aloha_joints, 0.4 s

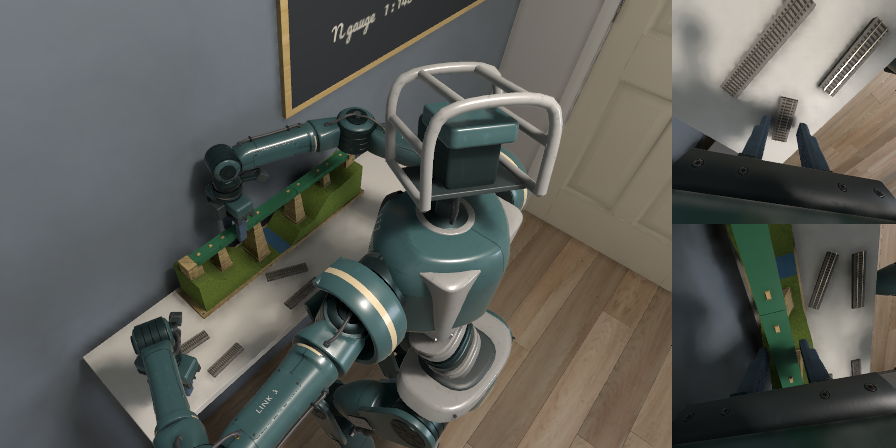R joints 95 -15 -92 55 97 -90 -20, 463 146 145, -1 1 -100, -100 0 1, 42. L joints 104 99 -119 118 -99 78 -43, 302 452 31, 0 0 -100, -90 -43 0, 37. Torso joints 327. Base. Camera -200 566 1034, 42 -51 -75, -74 -67 3
[1.811, 1.730, -2.071, 2.068, -1.732, 1.360, -0.757, 0.34, 1.665, -0.257, -1.604, 0.964, 1.690, -1.573, -0.350, 0.38, 0.327, 0.000, 0.000, 0.000]

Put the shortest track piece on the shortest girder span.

[1.776, 1.710, -2.104, 2.049, -1.752, 1.293, -0.749, 0.01, 1.677, -0.258, -1.593, 0.963, 1.696, -1.587, -0.351, 0.38, 0.328, 0.000, 0.000, 0.000]
